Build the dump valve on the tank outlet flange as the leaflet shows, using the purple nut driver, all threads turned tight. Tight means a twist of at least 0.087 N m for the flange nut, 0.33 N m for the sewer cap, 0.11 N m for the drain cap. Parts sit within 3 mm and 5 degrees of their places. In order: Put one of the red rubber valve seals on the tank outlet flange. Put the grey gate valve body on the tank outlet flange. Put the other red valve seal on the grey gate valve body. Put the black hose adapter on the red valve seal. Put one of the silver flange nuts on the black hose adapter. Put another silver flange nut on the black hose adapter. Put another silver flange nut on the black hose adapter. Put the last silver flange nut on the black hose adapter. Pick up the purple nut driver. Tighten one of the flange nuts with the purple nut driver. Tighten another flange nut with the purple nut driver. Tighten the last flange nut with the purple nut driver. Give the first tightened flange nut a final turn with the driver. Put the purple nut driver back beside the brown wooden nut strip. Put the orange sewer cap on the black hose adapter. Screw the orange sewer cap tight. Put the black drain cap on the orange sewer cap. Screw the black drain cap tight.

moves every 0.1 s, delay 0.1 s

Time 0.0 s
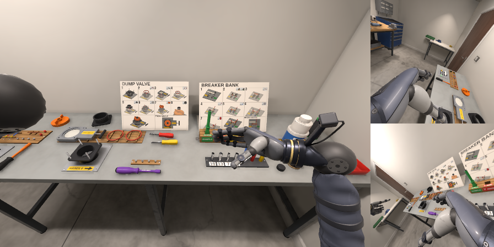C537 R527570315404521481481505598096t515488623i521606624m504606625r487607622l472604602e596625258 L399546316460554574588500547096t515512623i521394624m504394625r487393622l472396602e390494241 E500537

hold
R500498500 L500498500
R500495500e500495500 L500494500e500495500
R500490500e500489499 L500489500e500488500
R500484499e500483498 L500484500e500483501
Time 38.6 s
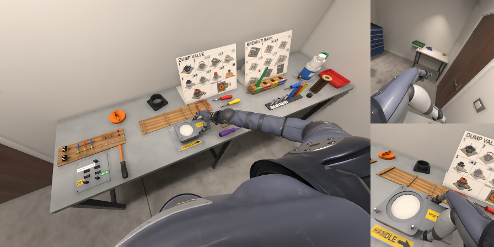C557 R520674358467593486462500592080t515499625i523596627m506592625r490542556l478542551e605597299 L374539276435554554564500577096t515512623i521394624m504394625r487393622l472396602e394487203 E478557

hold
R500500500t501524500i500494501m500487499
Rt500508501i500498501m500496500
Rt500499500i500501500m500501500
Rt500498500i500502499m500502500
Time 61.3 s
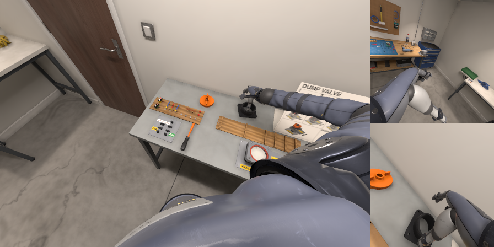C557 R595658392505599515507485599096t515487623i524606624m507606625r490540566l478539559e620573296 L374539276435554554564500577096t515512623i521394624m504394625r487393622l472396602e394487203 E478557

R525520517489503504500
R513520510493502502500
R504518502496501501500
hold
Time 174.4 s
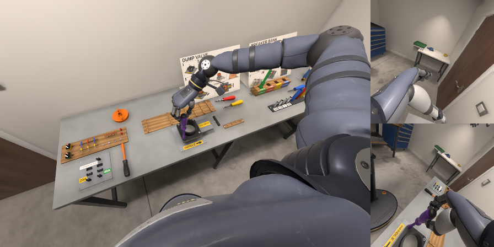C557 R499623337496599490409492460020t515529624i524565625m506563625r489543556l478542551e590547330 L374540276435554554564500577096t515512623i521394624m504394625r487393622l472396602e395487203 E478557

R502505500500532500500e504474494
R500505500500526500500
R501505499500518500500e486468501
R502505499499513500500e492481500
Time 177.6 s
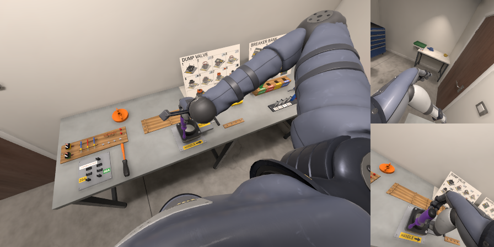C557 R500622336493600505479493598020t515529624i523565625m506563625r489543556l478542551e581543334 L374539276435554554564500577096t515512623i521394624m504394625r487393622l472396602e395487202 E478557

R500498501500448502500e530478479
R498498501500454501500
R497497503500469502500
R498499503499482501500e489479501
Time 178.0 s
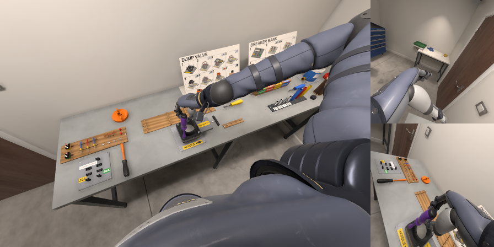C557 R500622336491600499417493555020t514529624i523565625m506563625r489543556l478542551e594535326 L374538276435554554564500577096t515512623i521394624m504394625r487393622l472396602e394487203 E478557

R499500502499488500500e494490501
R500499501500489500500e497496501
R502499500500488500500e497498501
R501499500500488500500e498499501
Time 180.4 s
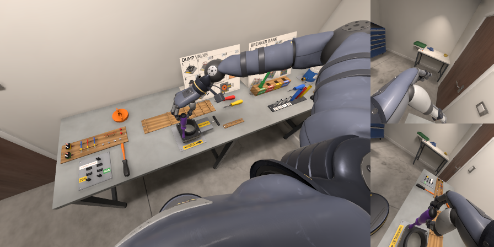C557 R499623338493600493402492482020t514529623i523565625m506563625r489543556l478542551e593543329 L374539276435554554564500577096t515512623i521394624m504394625r487393622l472396602e394487203 E478557

R500505500500519500500e486466501
R501505500500514499500e489477501
R502505498499512499500e497492500
R503505497499511500500t505526491i498482494e505507499
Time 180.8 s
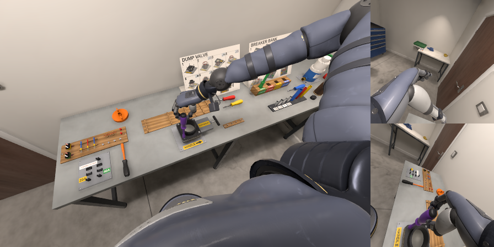C557 R499623337491599495401492511020t513529623i523565625m506563625r489543556l478542551e591531327 L374539276435554554564500577096t515512623i521394624m504394625r487393622l472396602e395487203 E478557

R504505498499511500500e512518497
R503505500499511500500
R502505500500511500500
R501505500500512500500
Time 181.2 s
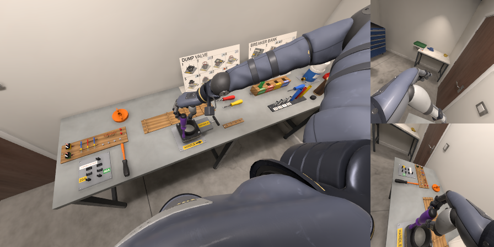C557 R499623337490599496404492528020t514529624i523565625m506563625r489543556l478542551e595536326 L374539276435554554564500577096t515512623i521394624m504394625r487393622l472396602e394487203 E478557

R501505499499512500500
R501505498499518500500
R502506498500530499500
R503505498500540499500
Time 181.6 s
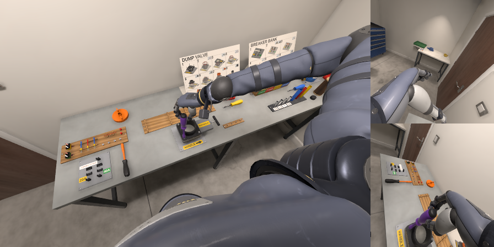C557 R499623337490599498412492547020t514529624i523565625m506563625r489543556l478542551e600545324 L374539276435554554564500577096t515512623i521394624m504394625r487393622l472396602e395487203 E478557

R502505498500547500500e476524516
R499505498500552501500e457520526
R498505497500554501500e440523528
R498505497500555500500t506526491e434527525
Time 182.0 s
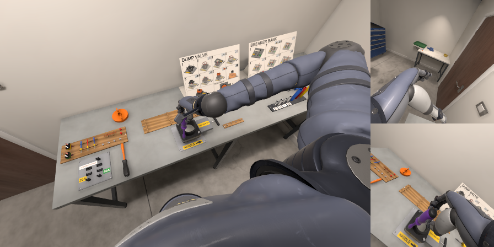C557 R500623337491599505459492591020t514529624i523565625m506563625r489543556l478542551e591555330 L374539276435554554564500577096t515512623i521394624m504394625r487393622l472396602e394487203 E478557

R498505496499555500500e433527518
R498505496499555499500e433513514
R498505497500555499500e435494511
R498504499500552499500e443479507
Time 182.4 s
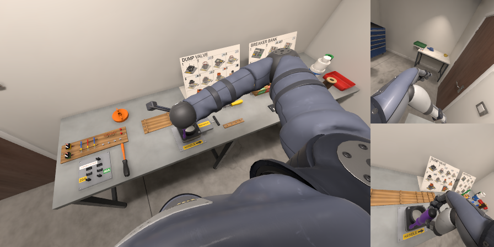C557 R500623336496600509537493593020t515529624i523565625m506563625r489543556l478542551e565563339 L374539276435554554564500577096t515512623i521394624m504394625r487393622l472396602e395487203 E478557

R498500500500534499500e466477504
R499496500500510500500e485479501
R501496501500482500500e502468501
R503497501500459500500e518465500
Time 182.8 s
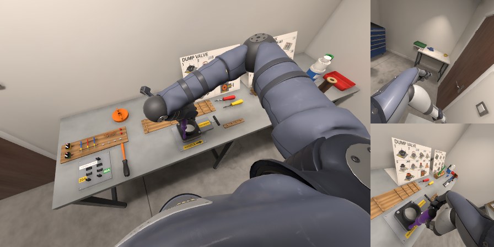C557 R500623335502599510576492565020t515529624i523565625m506563625r489543556l478542551e550555340 L374539276435554554564500577096t515512623i521394624m504394625r487393622l472396602e395487202 E478557

R504498501500448500500
R503499500500446501500
R502499501500446501500
R500500502499446501500e574502480
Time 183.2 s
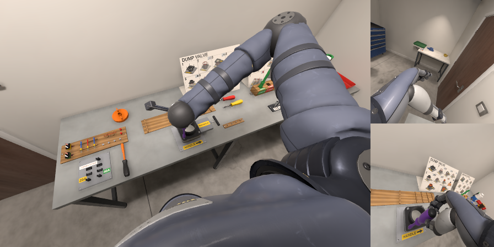C557 R500622336496600509518492598020t515529624i523566625m506563625r489543556l478542551e562543340 L374539276435554554564500577096t515512623i521394624m504394625r487393622l472396602e395487203 E478557

R500499502500446501500e577507473
R501499503500446501500 Le497501501
R501499502500447501500
R498499501500449501500e517473485
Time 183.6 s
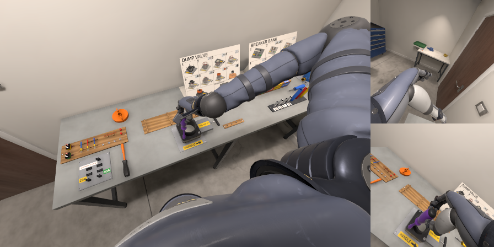C557 R500623336492600502443493582020t516529624i523566625m506563625r489543556l478542551e590542329 L374539276435554554564500577096t515512623i521394624m504394625r487393622l472396602e394487202 E478557

R497497502500461502500
R498497503500477502500
R499499502499486501500e491485501
R500500501499488500500e495494501
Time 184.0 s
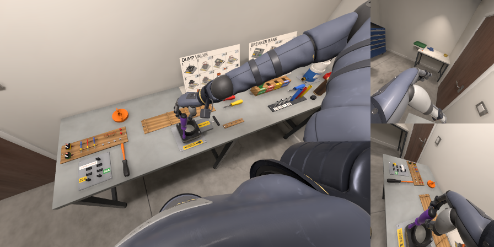C557 R500622336491600498409492540020t516529624i523566625m506563625r489543556l478542551e593531326 L374539276435554554564500577096t515512623i521394624m504394625r487393622l472396602e394487203 E478557

R501499500500488500500e497499501
R501499500500488500500t503526491e498499501
R499499501500488500500e497501502
R498500501500488500500e502508501
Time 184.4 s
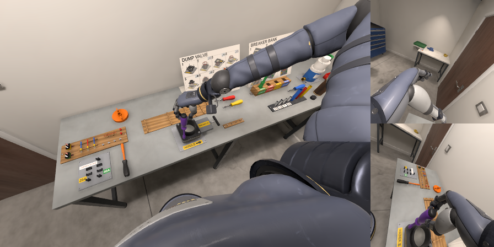C557 R500622337491599495403492521020t516529624i523566625m506563625r489543556l478542551e591529326 L374539276435554554564500577096t515512623i521394624m504394625r487393622l472396602e394487203 E478557

R498500500500488500500
R499500499500483500500
R501500500500475500500
R501500500500470501500
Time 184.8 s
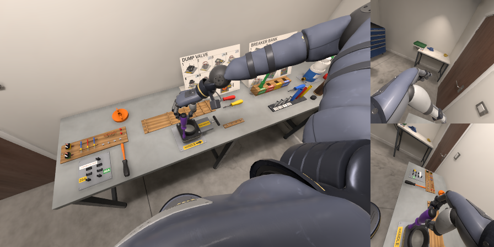C557 R499622337493600494400493501020t515529624i523565625m506563625r489543556l478542551e594537327 L374539276435554554564500577096t515512623i521394624m504394625r487393622l472396602e394487202 E478557

R499499500500465501500e487520510
R497499500500457501500
R496501500500456501500e465511518
R497506500500473500500
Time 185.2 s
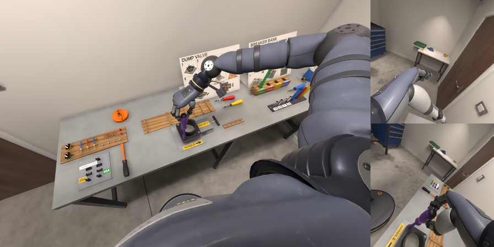C557 R499622337496599491413492452020t515529624i523565625m506563625r489543556l478542551e588547331 L374539276435554554564500577096t515512623i521394624m504394625r487393622l472396602e393487203 E478557

R499507500
R502505499500499500500
hold
hold
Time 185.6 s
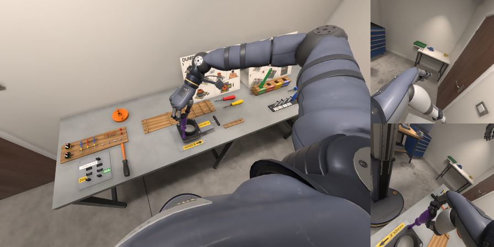C557 R499623337498599490427492432020t515529624i523566625m506563625r489543556l478542551e583549334 L374539276435554554564500577096t515512623i521394624m504394625r487393622l472396602e395487202 E478557

R501505501500500499500
R500505501500507499500
R501505501500527499500
R504505500500542499500e531489484
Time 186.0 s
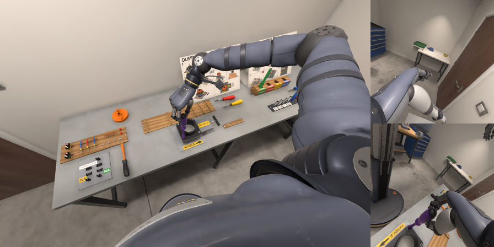C557 R498623337497599489425491435020t515529624i523566625m506563625r489543556l478542551e583549334 L374539276435554554564500577096t515512623i521394624m504394625r487393622l472396602e394487203 E478557

R506505499500542499500
R505505499500536500500
R502506500500532500500
R500506500500526500500e493466499
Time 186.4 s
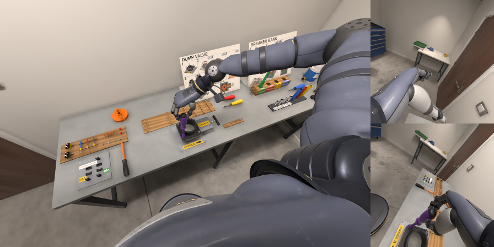C557 R499623338493599492401492485020t515529624i523565625m506563625r489543556l478542551e593542328 L374538276435554554564500577096t515512623i521394624m504394625r487393622l472396602e394487203 E478557

R501505499500518500500e487465501
R502505498500513499500e490478501
R503505497499511500500e497495500
R503505498499510500500e506509499
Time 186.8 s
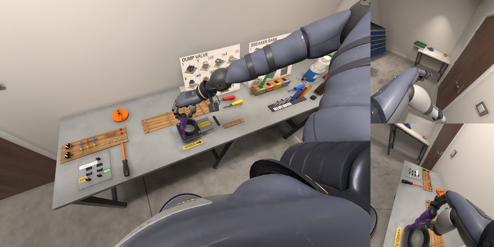C557 R499623337491599495401492512020t515529624i523566625m506563625r489543556l478542551e591531327 L374539276435554554564500577096t515512623i521394624m504394625r487393622l472396602e394487203 E478557

R503505499499511500500e515522496
R502505500500512500500
R502505500500511500500
R502505500499511500500
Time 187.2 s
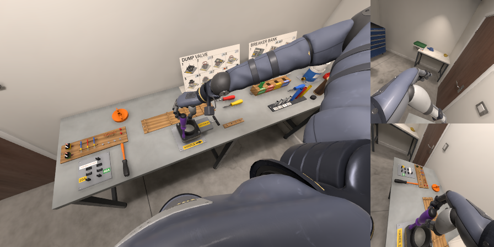C557 R499623337490599497405492529020t515529624i523565625m506563625r489543556l478542551e596537326 L374539276435554554564500577096t515512623i521394624m504394625r487393622l472396602e394487203 E478557

R501505499499511500500
R501506498499519499500
R502506497500531499500
R503506497500541500500e491528507 Le500499500
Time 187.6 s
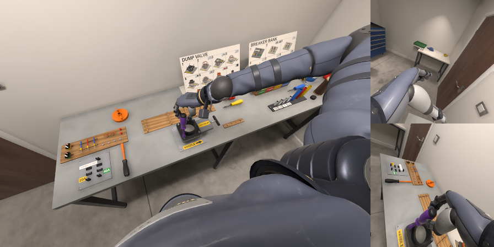C557 R499623337490600498412492547020t515529624i523565625m506563625r489543556l478542551e600545324 L374539276435554554564500577096t515512623i521394624m504394625r487393622l472396602e394487203 E478557

R502505498500548501500e474525516
R499505498500553501500e454523526
R498505497500555500500e441525529
R498505497500555500500e434528524
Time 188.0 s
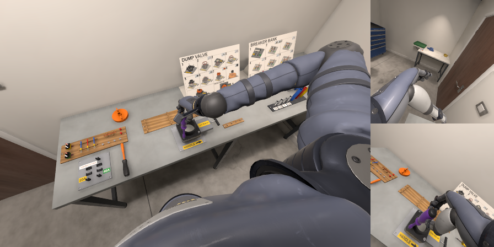C557 R500623337490599504452492587020t515529624i523565625m506563625r489543556l478542551e590555330 L374539276435554554564500577096t515512623i521394624m504394625r487393622l472396602e394487203 E478557

R498505496499555500500e432526517
R498505496499555499500e435512514
R498505497499554499500e435491510
R498504499500551499500e445477507
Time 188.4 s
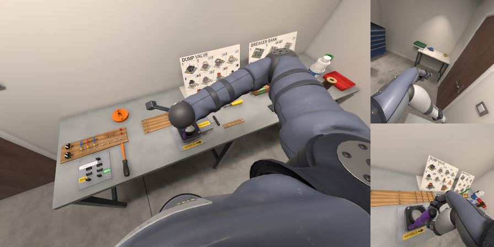C557 R500623336497600509539493592020t515529624i523565625m506563625r489543556l478542551e564564339 L374539276435554554564500577096t515512623i521394624m504394625r487393622l472396602e394487203 E478557

R498500500500532499500e465477503
R499496500500507500500
R502496501500479501500e508480500
R504497502500458501500e526473500
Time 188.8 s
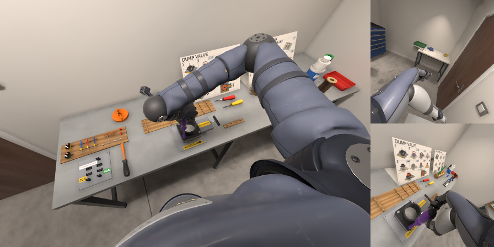C557 R500623335502600510575492566020t515529624i523565625m506563625r489543556l478542551e550555340 L374539276435554554564500577096t515512623i521394624m504394625r487393622l472396602e395487202 E478557

R504499501500448500500e539474498
R503499500500446500500e548478493
R501499501500446501500
R500499501500445501500e570494479
